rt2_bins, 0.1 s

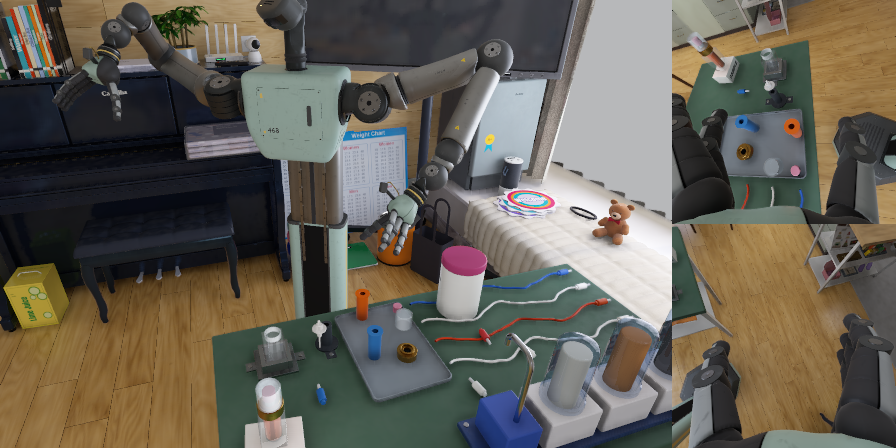R 359 -491 544, 68 -6 -73, 18 -95 24, 126, tips 0 -75 145, 23 74 147, 0 74 147, -23 74 147. L 380 298 239, 55 -58 -61, -83 -45 -32, 126, tips 0 76 145, 23 -103 129, 0 -74 147, -23 -103 129. Base. Camera 1361 438 838, -85 -21 -48, -23 97 -1

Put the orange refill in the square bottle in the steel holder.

0 128 128 128 128 128 128 0 128 128 128 128 128 128 128 128 128 128 128 128 127 131 127 122 136 137 0 128 128 128 128 128 128 128 128 128 128 128 128 128 128 128
